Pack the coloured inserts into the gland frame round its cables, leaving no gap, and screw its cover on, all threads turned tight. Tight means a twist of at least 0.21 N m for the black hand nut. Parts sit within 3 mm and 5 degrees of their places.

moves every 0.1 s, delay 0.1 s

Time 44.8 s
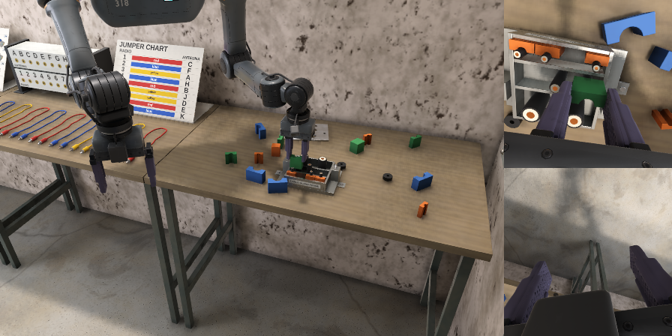C533 R428633436500600500402500481094e388607512 L528676528500600499407500537038e480622601

L500506501
L500506501
L500506501
L500506500
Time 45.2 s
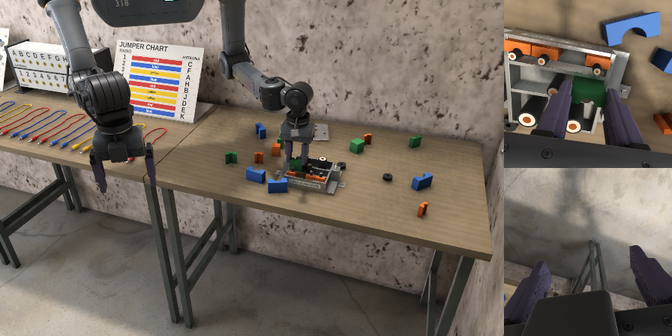C533 R428633436500600500402500481094e388607512 L528678528500600500407500536038e479623600

L500506500
L500505500
L500505500
L500505500
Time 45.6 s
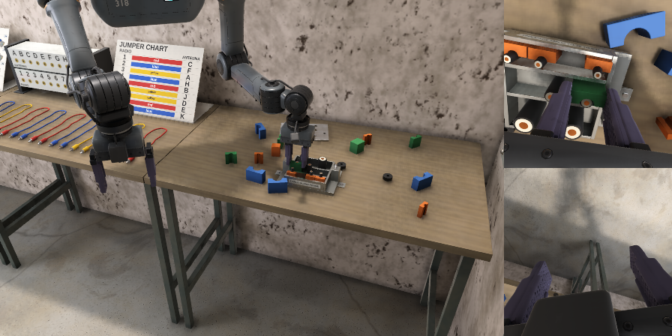C533 R428634436500600500402500481094e388607512 L528681528500600500407500536038e478623599

L500505499
L500506499
L500506499
L499505500
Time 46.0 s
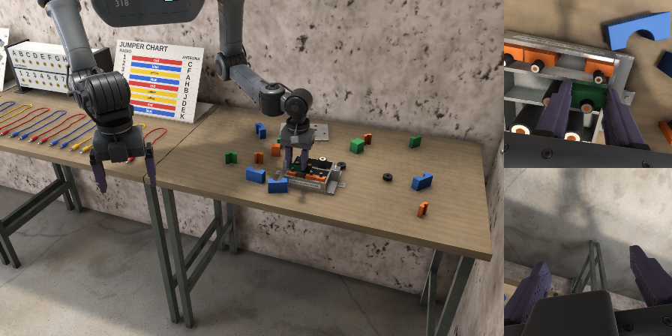C533 R428634436500600500402500481094e388607512 L528683528500600500407500536038e476623597

hold
hold
L500500499
hold
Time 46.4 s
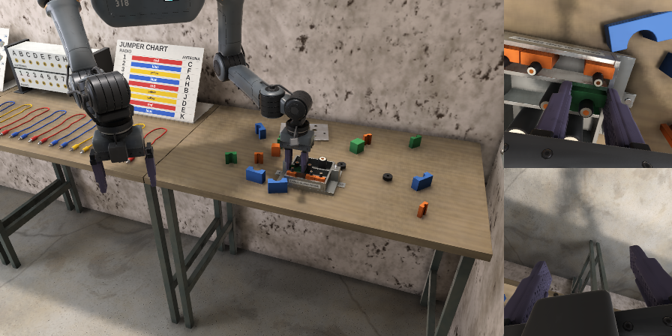C533 R428634436500600500402500481094e388607512 L528685528500600500407500536038e475623597

L500500499500500500510
L500500499500500500505
hold
hold
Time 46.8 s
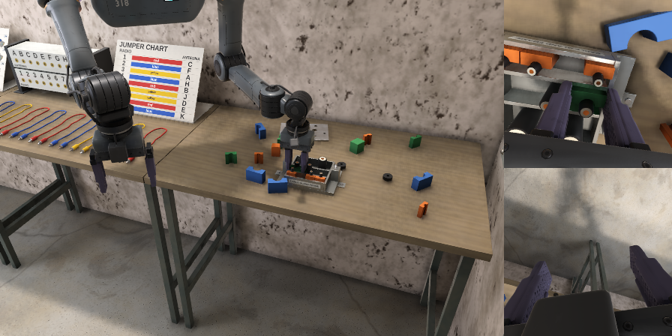C533 R428634436500600500402500481094e388607512 L528685528500600501407500536038e476623597

hold
hold
L500498500
L500488501
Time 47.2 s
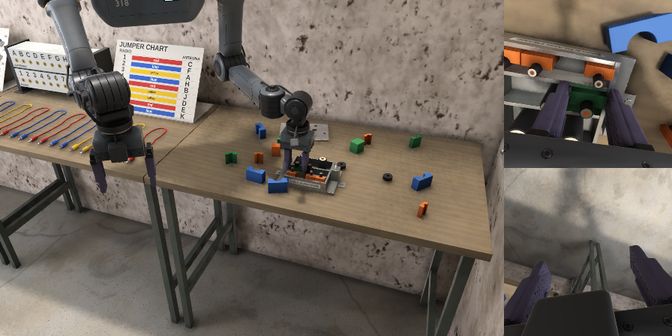C533 R428634436500600500402500481094e388607512 L528684527500600501407500536043e476623596

L500479500
L500484500
hold
hold
